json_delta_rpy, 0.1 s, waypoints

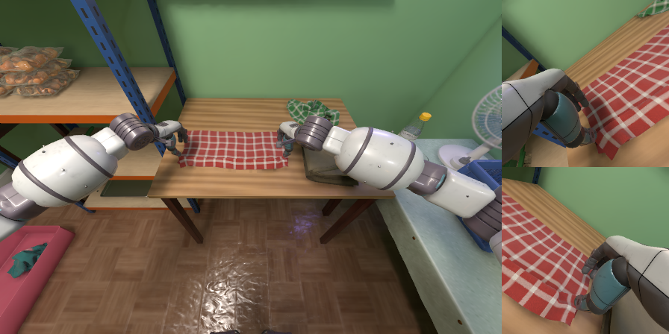R 754 -141 837, 16 2 -99, 98 14 16, 49, tips 21 24 153, 30 93 155, 6 93 155. L 760 302 837, 16 -2 -99, -98 15 -16, 49, tips 22 -23 153, 30 -92 154, 6 -92 154. Base. Head 0 52. Camera 211 0 1383, 62 0 -78, 0 -100 0

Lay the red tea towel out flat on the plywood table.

{"right": {"position": {"x": -14.5, "y": 1.0, "z": -10.3}, "rotation": {"roll": 0.6, "pitch": -2.7, "yaw": 0.9}, "thumb": {"thumb_x": -0.3, "thumb_y": -0.5, "thumb_z": 0.6}, "index": {"index_x": 0.2, "index_y": 0.4, "index_z": 0.0}, "middle": {"middle_x": -0.3, "middle_y": 1.2, "middle_z": 0.1}}, "left": {"position": {"x": -14.4, "y": -1.5, "z": -10.3}, "rotation": {"roll": -0.4, "pitch": -2.8, "yaw": -0.8}, "grip": 0.42, "thumb": {"thumb_x": 0.1, "thumb_y": 1.6, "thumb_z": 0.1}, "index": {"index_x": 0.0, "index_y": -0.1, "index_z": 0.0}, "middle": {"middle_x": 0.0, "middle_y": -0.2, "middle_z": 0.1}}, "base": {"forward": 0.0, "left": -0.4, "turn_left": 0.0}, "head": {"pan": -0.8, "tilt": -0.2}}
